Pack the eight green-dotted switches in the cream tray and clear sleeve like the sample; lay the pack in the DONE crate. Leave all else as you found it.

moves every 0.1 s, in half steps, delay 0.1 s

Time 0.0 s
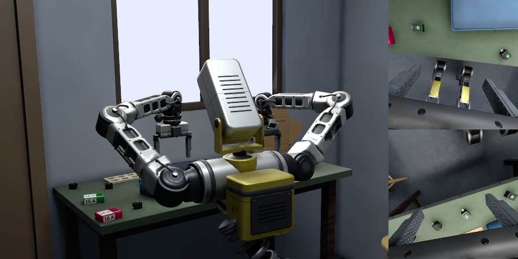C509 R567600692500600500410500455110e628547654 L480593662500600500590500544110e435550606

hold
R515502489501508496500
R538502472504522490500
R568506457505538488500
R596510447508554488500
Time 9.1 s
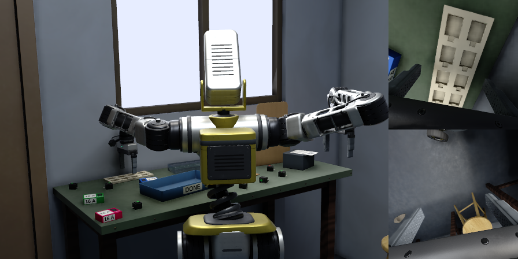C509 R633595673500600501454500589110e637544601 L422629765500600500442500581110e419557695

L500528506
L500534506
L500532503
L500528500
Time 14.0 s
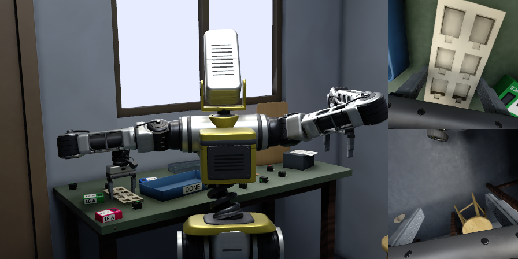C509 R633595673500600501454500589110e637544601 L426638696500600500416500447083e395573631

hold
hold
L500502500500500500515
hold
hold
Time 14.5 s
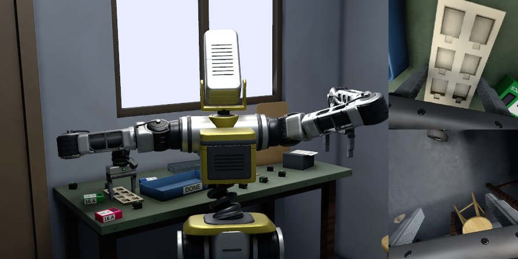C509 R633595673500600501454500589110e637544601 L426638695500600500416500446098e395573631

hold
L500486500
L500462500
L512436505501502499460
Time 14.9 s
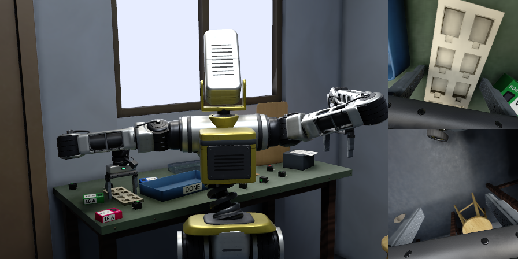C509 R633595673500600501454500589110e637544601 L426636695500600500416500447098e395573631

L531416517504506496460
L557416529508514494460
L582430541512520492500
L602448545516524491500
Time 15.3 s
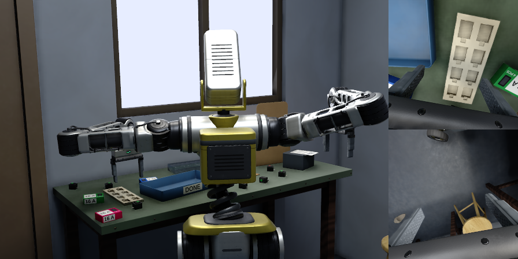C509 R633595673500600501454500589110e637544601 L434620700503600504412505453084e395571634

L610460548519526490483
L616468547521528489500
L617476546522528490500
L620482543524528492500e526454591
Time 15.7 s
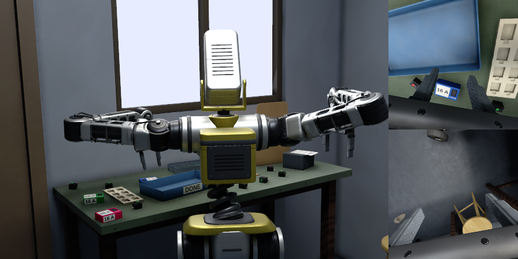C509 R633595673500600501454500589110e637544601 L461611711513597519405518475051e397559657

L621486541525528490500e538450590
L620490540526528491500e548456591
L621492539525528493500
L624494536527528494500
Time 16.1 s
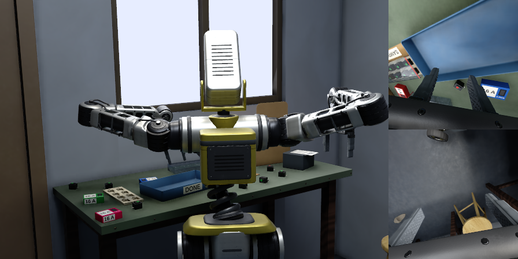C509 R633595673500600501454500589110e637544601 L484608718522593531403524496051e404551672

L625498534528526496500
L625502531530526497500e587488591
L626504530530526497500e597492584
L626508527530526497500e602500575
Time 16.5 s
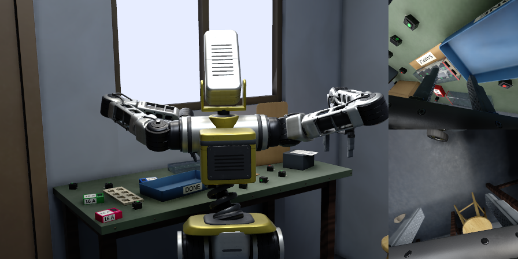C509 R633595673500600501454500589110e637544601 L511608725531585543405524520051e421546693

L626512524531524498500e609508568
L624516523533522500500e615520560
L626520521534522501500e619528550
L624526520533522502500e618536539
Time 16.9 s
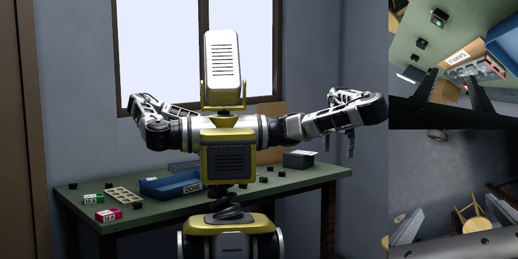C509 R633595673500600500454500589110e637544601 L538611730540574555411517541051e444548708

L623534516533520502500e618542527
L611542514530516503500e613544515
L594550512526514501500e594546506
L567550512520510502500
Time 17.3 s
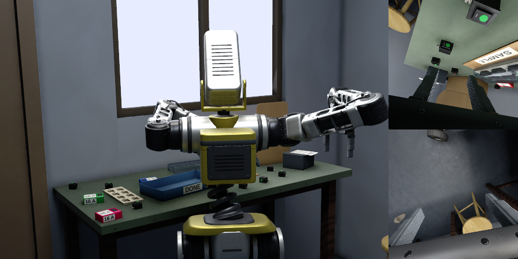C509 R633595673500600501454500589110e637544601 L563618732546562563417505556051e470556714

L537544509
L517532508504502501500
L504516504
hold
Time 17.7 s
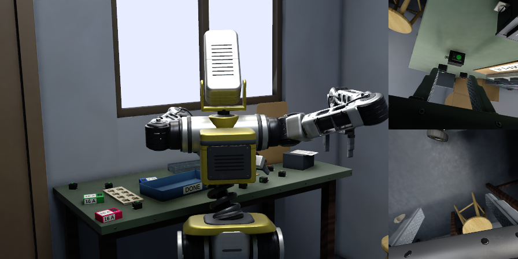C509 R633595673500600501454500589110e637544601 L571627734548558566419500559051e481564713

hold
hold
hold
L503514505
L508528509501502499500
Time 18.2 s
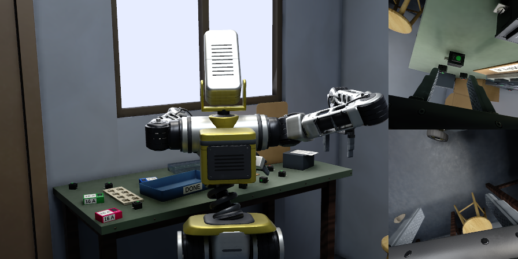C509 R633595673500600501454500589110e637544601 L570627734548558566419500559051e481564714

L508536509
L506534508
L505528507e510514498
L502522504
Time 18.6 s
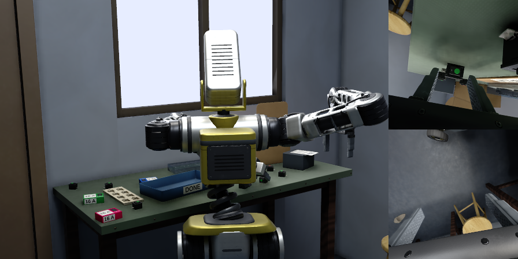C509 R633595673500600501454500589110e637544601 L572634736549557566420500560051e482570713

hold
hold
L500500500
L500500500500500500473
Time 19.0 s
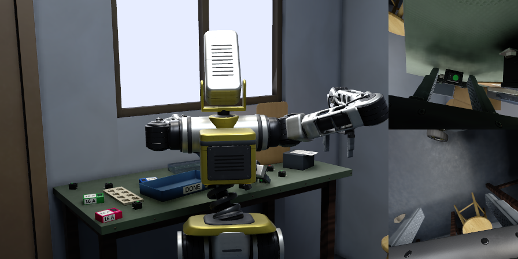C509 R633595673500600501454500589110e637544601 L572636736549557566420500560051e483571713

hold
hold
hold
hold
L500500500500500500493
L500500500500500500504
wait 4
R480508517499510501460 L488478495494498497500
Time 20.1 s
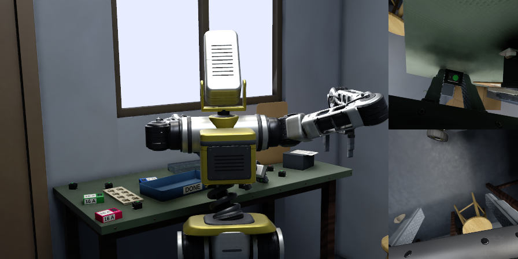C509 R633595673500600501454500589110e637544601 L572636737549557566420500560030e483571713

R454518537497520500460 L470456489487494491500
R431530556497528500460 L438442485473486479500
R417536565496536502474 L413440481464480468500e378478501
R407538567496538502500 L400444480458478463500
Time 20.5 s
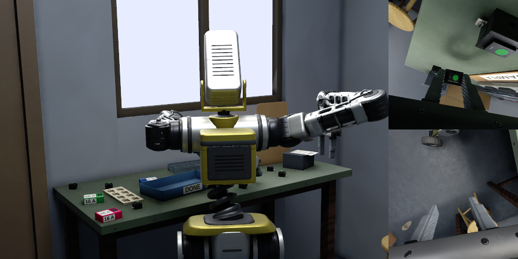C509 R622599682500600499469501595045e642542611 L563627734551561561417517552030e473567714

R409536563497538500500 L401454479458476463500e361494475
R419532551500534500500 L414468479463478469500
R433528539500528500500 L431478484469482475500
R441524533500524500500 L440484486472484477500
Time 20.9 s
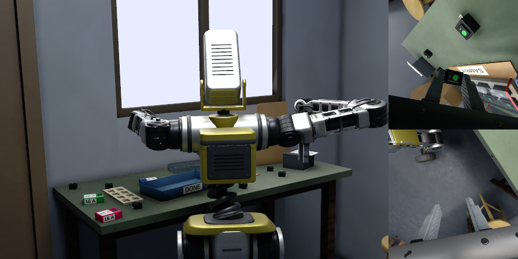C509 R604607694499600496494503600044e653553641 L543617729557563552418550529030e444565710

R434526535503526500500e478638620 L434484484469480478500e418500456
R416532540503532500500e456608627 L420484479462476474500e406494440
R401536545501536499500e442568631 L407486475456472471500e395494419
R394540547501538499500e433532623 L401490476453470471500e397496405
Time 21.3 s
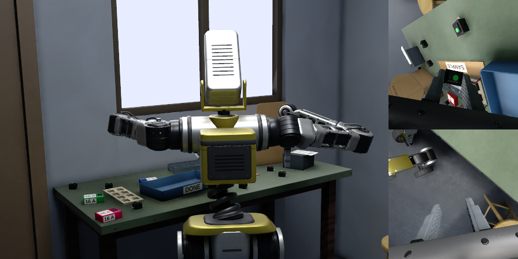C509 R588613703498600497516503599044e650580667 L527614725561565545427568501030e425566700

R391540544503540497500e433508611 L401494473452470473500e409494392
R390540541503540500500e426494600 L401498470450468474500e419492387
R393540539503538500500e424488588 L401500470449466476500e434496379
R406536534503534500500e426500571 L402504469449464479500
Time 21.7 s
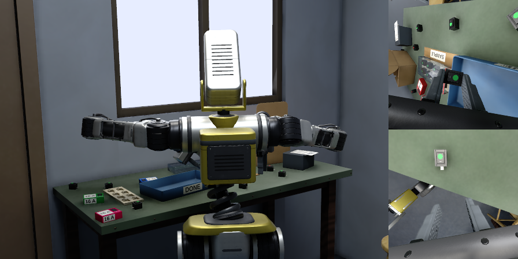C509 R565622712500600499543501590044e635584692 L505613719565567536447574459030e405565678

R422528527501528501500 L402506463451464480500
R442522520500520503500 L401508457451462483500
R462514512501514501500 L401508454451460486500
R482506505 L401510449451458489500
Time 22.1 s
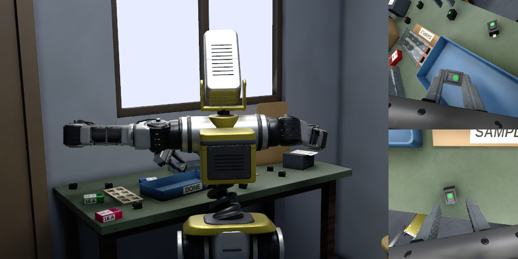C509 R549628718501600500560499580044e619586705 L481614710565570530478555419030e395568643

L402514442453456490500
L402518436454454491500e521518371
L400522432457450494500e535520373
L403528429459448498500
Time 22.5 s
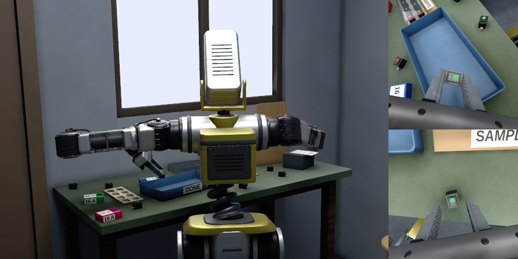C509 R548628718500600501561499580044e618586705 L460617697561574528513526404030e399571615

L411536431462450498500
L424546440467454500500
L441548452475460501500e535488443
L460540467483468501500e526494465
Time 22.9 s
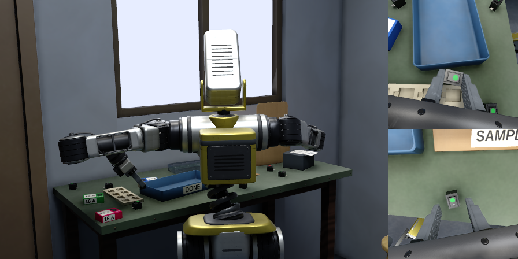C509 R548628718500600501561499580044e618586705 L446624685553580530542505410030e406570600

L475528480489480501500
L488514489
L497504497499498501500
hold
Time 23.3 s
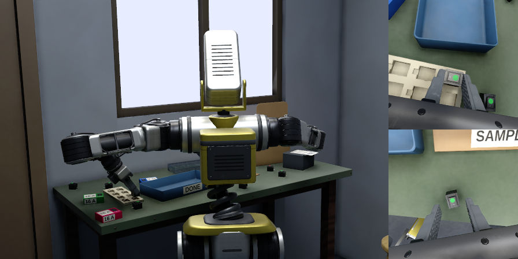C509 R548628718500600501561499580044e618586705 L441629681549582530554500416030e410568594

hold
R500514500 L500506500
R500526500499498501500 L499512499
R500532500 L499516499
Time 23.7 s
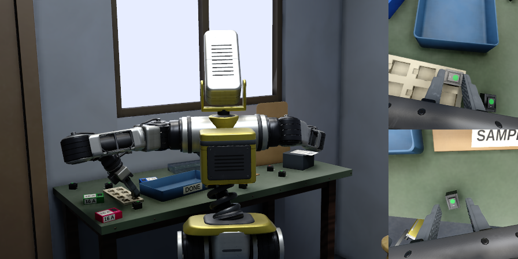C509 R548631718500600500560500580044e618588705 L441630681549582531554500416030e410568595

R501528499 L500516500
R500524500 L500514500
R500518500 L500512500
L500508500
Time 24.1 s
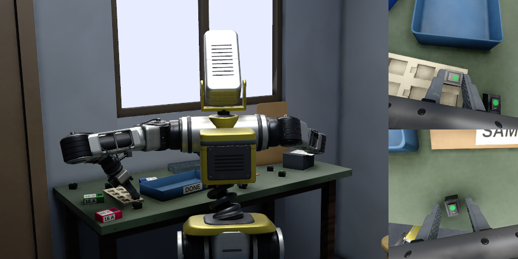C509 R548636718500600500560500580044e619590704 L441634681549582531554500416030e409568595

R500502500
hold
R500500500500500500472
hold
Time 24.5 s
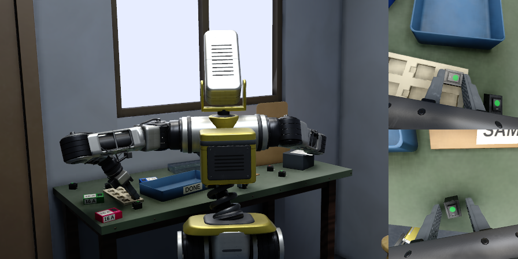C509 R548636718500600500560500580036e619590703 L441634681548582531554500416030e409568596

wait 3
R500500500500500500492
hold
hold
R497470500 L500500500500500500510
R493440502500494500500 L500496500500500500506
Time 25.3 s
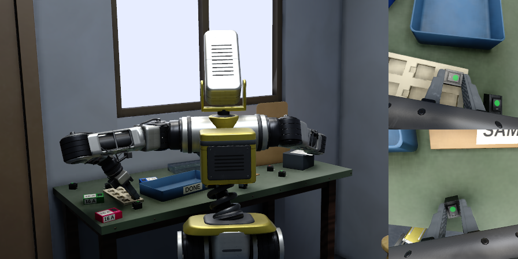C509 R548634718499600500560500580023e619589704 L441634681548582531554500416040e409568596

R475420507500472500500e473440533 L500476500
R454418512499452499500e456420544 L497450500500500500506
R440430516501440499500e443422543 L486430506e511508491
R436452518500434500500e438440533 L481424510
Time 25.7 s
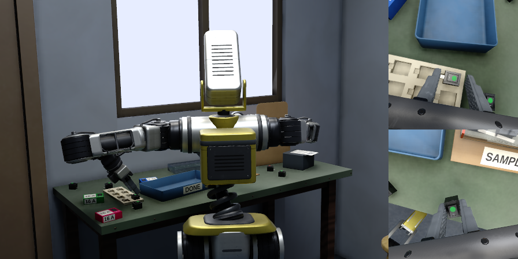C509 R541619720500600500538500592023e613579710 L440627681548582531554500416044e410568594

R436468518500434500500e439462526 L496444502
R436474518500434500500 L517472493
R436480518500434500500 L517490493
R434484519501434501500
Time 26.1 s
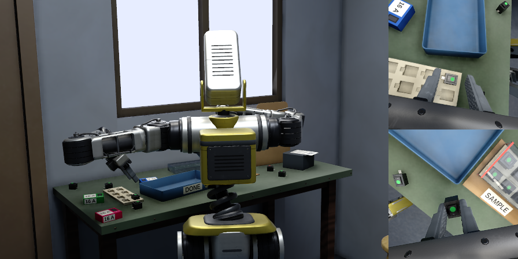C509 R527612724501600500490500599023e600569716 L441617681548582531553500415044e411569593

R436490518501434501500
R436494518500432500500
R436498518500432500500
R436502518500434503500
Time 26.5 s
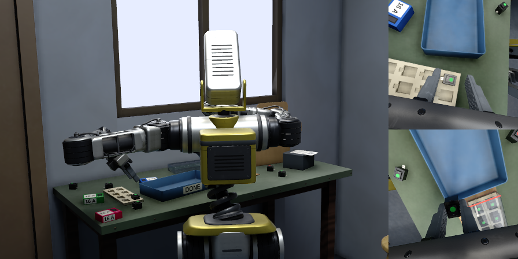C509 R512610728501600500438501579023e582567719 L441616681548582531554500416044e412569592

R436504518500434503500
R436508518500434500500
R443514516501440499500
R451520513501448501500
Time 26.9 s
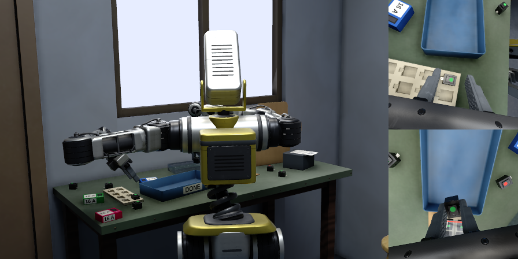C509 R500611731501600500411501546023e571566718 L441616681548582531554500416044e412569592

R465524509500464503500
R478526507500478500500
R490516505500488500500
hold
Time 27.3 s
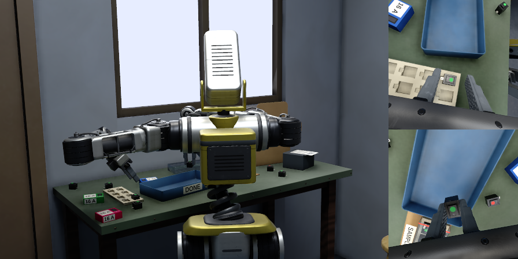C509 R493616733501600500403501523023e563568717 L441616681548582531553500416044e412569592

hold
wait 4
R500500497
hold
hold
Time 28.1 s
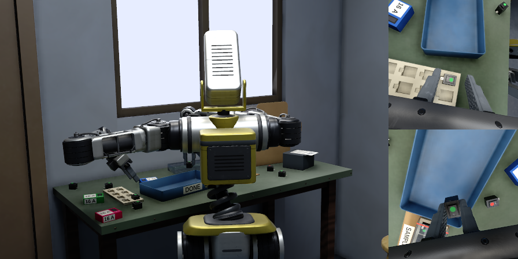C509 R493616733500600500403500523023e563568717 L441616681548582531553500416044e412569592

hold
B500500503
B500500511
B501500522
B502500533
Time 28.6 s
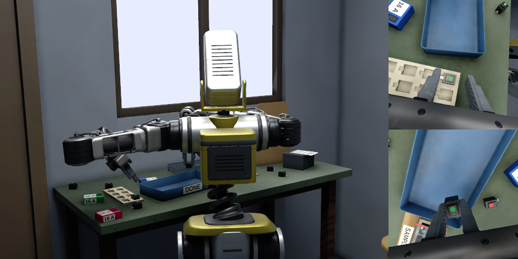C509 R492616733500600500402500521023e562568717 L440616680548582531555500416044e412569591

B503500544
R497500500 L500500497 B504500554
B505500562
B505500568
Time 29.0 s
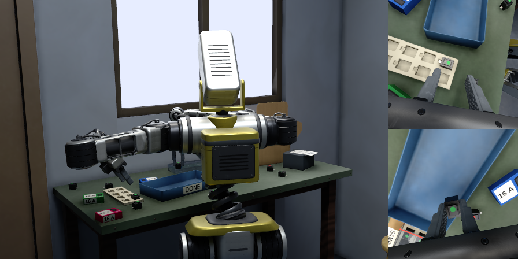C509 R476616728500600500400500507023e545568724 L433616668543582538567500425044e421569573

B505501573
B506501577
B506500578
R500500500 B506500578
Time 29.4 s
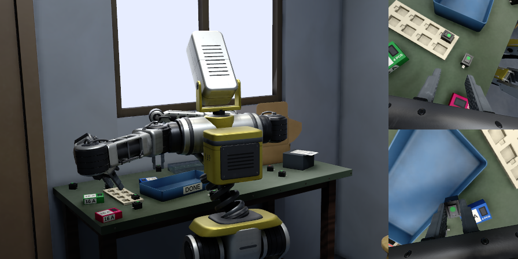C509 R458616719500600500401500487023e529568727 L427616652535582546580500440044e431569558

B505500576
B505501573
B505501567
B505500560
